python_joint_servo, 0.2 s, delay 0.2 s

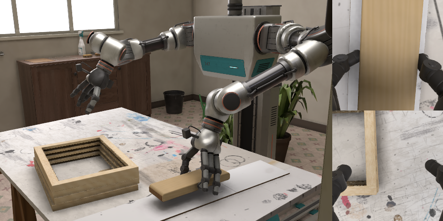R joints 77 17 -66 72 -137 88 -34, 745 -95 183, 54 -10 -84, -16 -99 2, 95, tips 0 -57 145, 23 102 129, 0 56 146, -23 101 131. L joints 96 56 -120 83 -99 41 -63, 663 405 52, 46 -1 -89, -10 -99 -4, 65, tips 0 44 145, 23 -85 143, 0 -39 146, -23 -78 145. Torso joints 642. Base. Camera 1296 1109 511, -59 -76 -26, -79 62 -2
right.servo_j([1.349, 0.295, -1.150, 1.260, -2.395, 1.531, -0.597])
right.gripper.move(0.095)
right.move_thumb(0.000, -0.057, 0.145)
right.move_index(0.023, 0.102, 0.129)
right.move_middle(0.000, 0.056, 0.146)
right.move_ring(-0.023, 0.101, 0.131)
left.servo_j([1.677, 0.984, -2.099, 1.446, -1.720, 0.718, -1.097])
left.gripper.move(0.065)
left.move_thumb(0.000, 0.044, 0.145)
left.move_index(0.023, -0.085, 0.143)
left.move_middle(0.000, -0.039, 0.146)
left.move_ring(-0.023, -0.078, 0.145)
torso.move(0.642)
base.move(0.000, 0.000, 0.000)

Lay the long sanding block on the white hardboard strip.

right.gripper.move(0.096)
right.move_index(0.023, 0.102, 0.130)
right.move_ring(-0.023, 0.103, 0.128)
left.servo_j([1.624, 0.968, -2.097, 1.409, -1.732, 0.672, -1.097])
left.gripper.move(0.051)
left.move_thumb(0.000, 0.016, 0.140)
left.move_middle(0.000, 0.000, 0.135)
